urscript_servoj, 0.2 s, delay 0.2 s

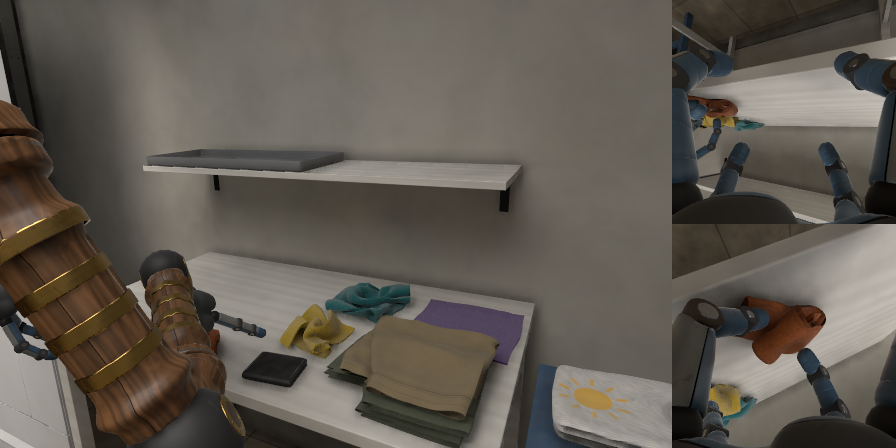R joints 79 32 -122 120 15 -66 21, 559 -35 43, 49 33 -81, 67 45 59, 52, tips 0 -36 178, 145 0 159, 0 36 178, -145 0 158. L joints 79 -36 -27 134 30 -97 -121, 446 261 77, 61 -35 -71, -15 83 -54, 140, tips 0 80 179, 80 0 179, 0 -80 179, -80 0 179. Torso joints 435. Base. Camera -96 -758 545, 85 46 -25, 47 -88 -3
servoj([1.3769, 0.5550, -2.1345, 2.1018, 0.2558, -1.1593, 0.3590]) # right
rq_move(187) # right
set_thumb([0.000, -0.036, 0.178]) # right
set_index([0.145, 0.000, 0.159]) # right
set_middle([0.000, 0.036, 0.178]) # right
set_ring([-0.145, 0.000, 0.158]) # right
servoj([1.3707, -0.6240, -0.4654, 2.3435, 0.5225, -1.6975, -2.1206]) # left
rq_move(72) # left
set_thumb([0.000, 0.080, 0.179]) # left
set_index([0.080, 0.000, 0.179]) # left
set_middle([0.000, -0.080, 0.179]) # left
set_ring([-0.080, 0.000, 0.179]) # left
set_torso([0.435])
set_base([0.000, 0.000, 0.0000])

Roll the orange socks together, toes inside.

servoj([1.1681, 0.4859, -1.8869, 2.0581, 0.3619, -1.4770, 0.2963]) # right
rq_move(186) # right
set_thumb([0.000, -0.036, 0.179]) # right
set_index([0.145, 0.000, 0.158]) # right
set_middle([0.000, 0.036, 0.179]) # right
set_ring([-0.146, 0.000, 0.158]) # right
servoj([1.3706, -0.6245, -0.4640, 2.3440, 0.5238, -1.6983, -2.1216]) # left
set_thumb([0.000, 0.079, 0.179]) # left
set_index([0.079, 0.000, 0.179]) # left
set_middle([0.000, -0.079, 0.179]) # left
set_ring([-0.079, 0.000, 0.179]) # left
set_base([0.000, 0.000, -0.0001])
